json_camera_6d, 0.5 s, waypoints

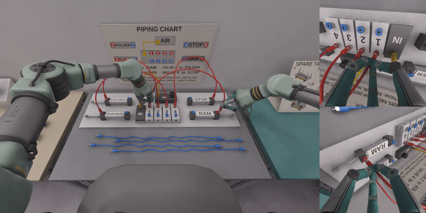R 339 -4 711, -48 32 82, -54 -84 1, 0, tips 0 -2 145, 7 4 148, -7 4 147. L -61 -35 754, 22 50 84, -79 60 -15, 0, tips 0 4 143, 7 -2 147, -6 -3 147. Base. Head 0 50. Camera 671, 0 -64 -77
{"right": {"position": [0.339, -0.004, 0.711], "rotation": [-0.692, 0.435, -0.576, -0.540, -0.842, 0.012], "gripper": 0.000, "thumb": [0.000, -0.002, 0.145], "index": [0.007, 0.004, 0.148], "middle": [-0.007, 0.004, 0.147]}, "left": {"position": [-0.061, -0.035, 0.754], "rotation": [0.578, 0.627, -0.522, -0.786, 0.601, -0.147], "gripper": 0.000, "thumb": [0.000, 0.004, 0.143], "index": [0.007, -0.002, 0.147], "middle": [-0.006, -0.003, 0.147]}, "base": [0.000, 0.000, 0.000], "head": [0.000, 0.874]}

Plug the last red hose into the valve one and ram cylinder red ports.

{"right": {"position": [0.338, -0.002, 0.722], "rotation": [-0.697, 0.439, -0.567, -0.534, -0.845, 0.002], "gripper": 0.045, "thumb": [0.000, 0.024, 0.125], "index": [-0.029, -0.017, 0.112], "middle": [0.029, -0.017, 0.113]}, "left": {"position": [-0.063, -0.031, 0.756], "rotation": [0.577, 0.627, -0.523, -0.788, 0.596, -0.155], "gripper": 0.038, "thumb": [0.000, -0.016, 0.129], "index": [-0.027, 0.016, 0.115], "middle": [0.029, 0.017, 0.113]}, "base": [0.000, 0.000, 0.000], "head": [-0.001, 0.873]}
